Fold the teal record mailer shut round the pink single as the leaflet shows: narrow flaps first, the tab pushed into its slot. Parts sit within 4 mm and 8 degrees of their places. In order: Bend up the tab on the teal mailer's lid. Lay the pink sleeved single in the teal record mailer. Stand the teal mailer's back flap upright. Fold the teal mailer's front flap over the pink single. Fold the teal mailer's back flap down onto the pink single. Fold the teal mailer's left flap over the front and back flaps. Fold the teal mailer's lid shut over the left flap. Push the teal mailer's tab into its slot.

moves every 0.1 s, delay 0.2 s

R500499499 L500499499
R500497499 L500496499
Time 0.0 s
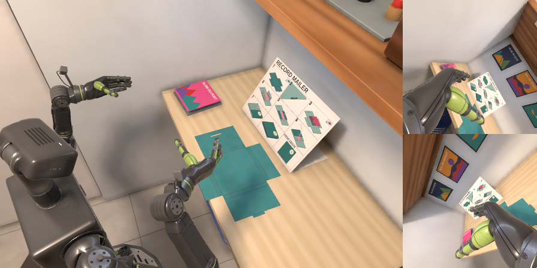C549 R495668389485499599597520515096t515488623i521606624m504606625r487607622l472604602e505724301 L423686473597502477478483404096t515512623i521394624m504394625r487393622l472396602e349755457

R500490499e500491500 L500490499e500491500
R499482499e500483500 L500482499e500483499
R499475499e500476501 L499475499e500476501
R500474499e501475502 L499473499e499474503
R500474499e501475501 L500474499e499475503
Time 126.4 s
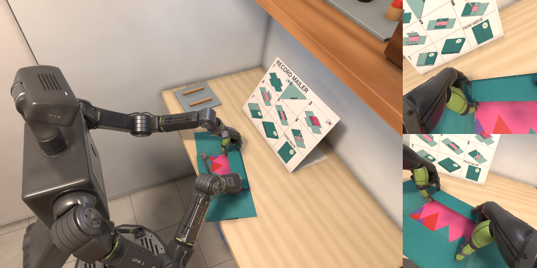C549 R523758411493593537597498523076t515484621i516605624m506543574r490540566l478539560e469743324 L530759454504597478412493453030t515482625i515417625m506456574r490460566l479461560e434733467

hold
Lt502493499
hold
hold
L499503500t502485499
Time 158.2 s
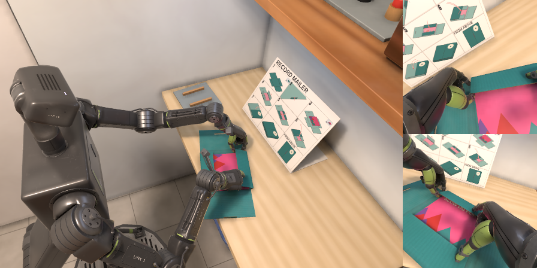C549 R525757414495593538597496523079t515483621i517610622m506543574r490540566l478539560e470742327 L534758455495597476406488469004t516458622i515420626m506456575r490460566l478461560e439727467

hold
L495506500t497521504
R498506500 Lt496532504
Lt495538503
Ri499500500 Lt498515501
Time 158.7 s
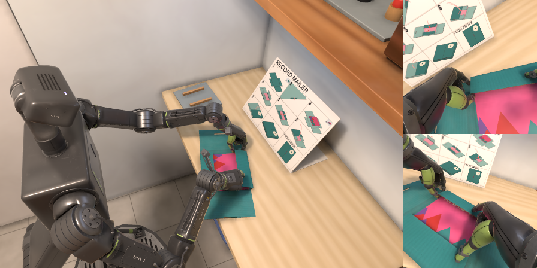C549 R525757414495593537597496523077t515483621i517607623m506543574r490540566l478539560e470742327 L534758455496597476406488469013t515466624i516418626m506456575r490460566l478461560e439728467

Ri500502499 Lt501490500
Rt500499500 Lt503479499
Lt503482499
Rt500498499 Lt502490499
Lt501494499
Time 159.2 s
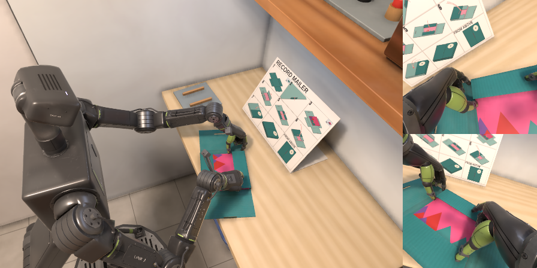C549 R524758414493593537597498523077t515483621i517606623m506543574r490540566l478539560e470742327 L534758455495597476406488469023t513475626i516419626m506456575r490460566l478461560e439728468

L496505500t502492498
L497502501t502489497
L498499501t502491497
L498496501t501493497
L498492501t501496497
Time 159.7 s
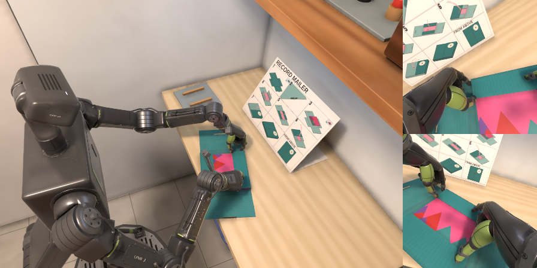C549 R524758414493593537597498523079t515481620i517607623m506543574r490540566l478539560e470742327 L533758455494597476406486468011t516465623i515421626m506456575r490460566l478461560e439727468

L497489501t500500498
L497491500t499506502
L498495500t498507503
Lt498505503
hold
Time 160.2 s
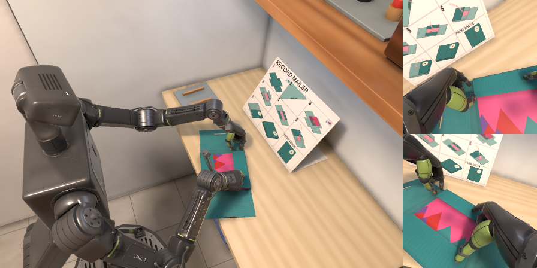C549 R524758414493593537597498523079t515482620i517607623m506543574r490540566l478539560e470742327 L532755456493597476406485468010t516465622i515423626m506456575r490460566l478461560e439726468

Lt500501501
L502498499500501501500t501521501i500495500
L507496499500502502500
L510494498500502504500t500517500
L511494498499503504500
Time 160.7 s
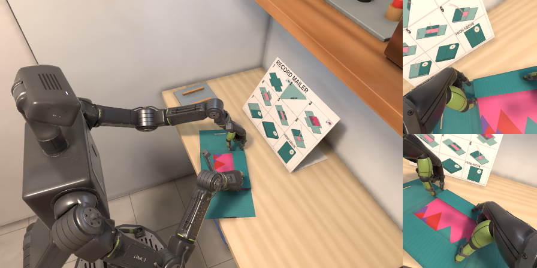C549 R524758414493593537597498523079t515482620i517607623m506543574r490540566l478539560e470742327 L533754456492597476406484469024t515477625i515420626m506456575r490460566l478461560e440726468

L511495496499503504500
L510496494500503504500
L507497491501504504500
L505499489501504503500
L502500490501502502500
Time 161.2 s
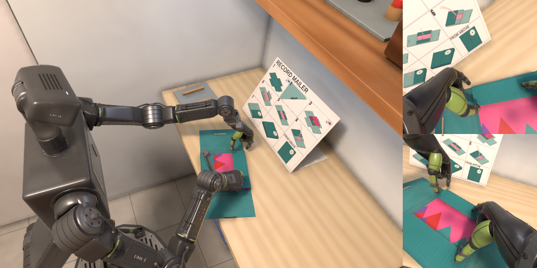C549 R524758414493593537597498523079t515482620i517607623m506543574r490540566l478539560e470742327 L539752454483595476406476474036t515489625i515418626m506456575r490460566l478461560e448716463

L500500495
L499500499500500500500
hold
hold
L498501499
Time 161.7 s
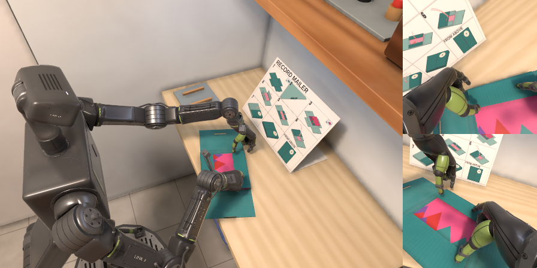C549 R524758414493593537597498523079t515482620i517607623m506543574r490540566l478539560e470742327 L540753451479595477406474477036t515489625i515418626m506456575r490460566l478461560e451713460

L498505499
L498507499
L498506499
L497504499
L496503499500501500500
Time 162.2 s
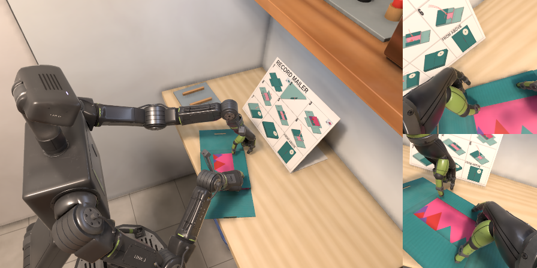C549 R524758414493593537597498523079t515482620i517607623m506543574r490540566l478539560e470742327 L540755451480595477406474477036t515489625i515418626m506456575r490460566l478461560e451714460

L495502500
L494500500
R499500500500499500500 L493499500
R498500499500497500500 L493499501
R497499499500496500500 L491499502
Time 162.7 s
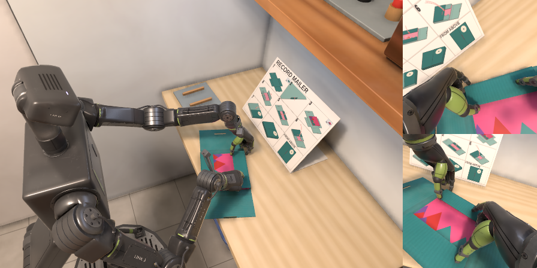C549 R524758414493593537597498524079t515482620i517607623m506543574r490540566l478539560e470742327 L538757450479595477406474478036t515489625i515418626m506456575r490460566l478461560e449716460

R497499498500495500500e504496494 L489499502
R497499498500494500500 L487499503
R496499498500493500500 L486498503
R496499498500492500500 L485499503i500501499
R496499498500492500500 L484499503
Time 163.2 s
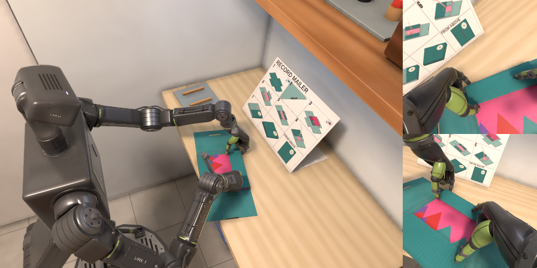C549 R523758413490593536595498532079t515482620i517607623m506543574r490540566l478539560e471741324 L533757452479595477406474478036t515489625i515417626m506456575r490460566l478461560e446721464

R496500498500492500500 L483499503
R495500498500492500500 L483498502
R496500499500493500500 L485498502
R496500499500494500500 L487499502i499502501e491504509
R497500499500495500500 L489499502
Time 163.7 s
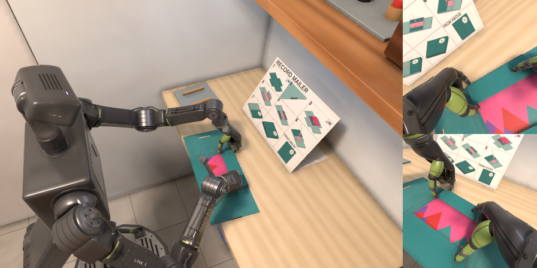C549 R521758412484593534588498547079t515482620i517607623m506543574r490540566l478539560e472739320 L524757453479595477406474478037t515489625i515417625m506456575r490460566l478461560e438727469

R497499499500496500500 L492499501
L495499500
hold
Li501501500
hold
